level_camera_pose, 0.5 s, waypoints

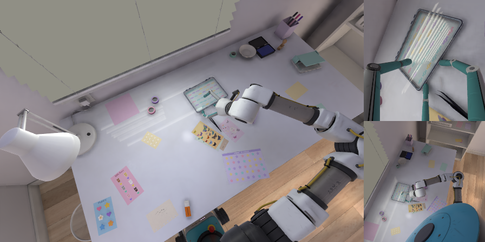R 140 734 383, -31 79 53, 39 62 -68, 79, tips 0 -42 200, 37 28 200, -40 28 201. Base. Head -29 69. Camera 763, 0 93 36, 100 0 0
R535683346469579553539562432079t500500500i500500500m500500500 B500500500 E500500

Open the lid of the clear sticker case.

R523685366470579554538562431083i506500501m500499500
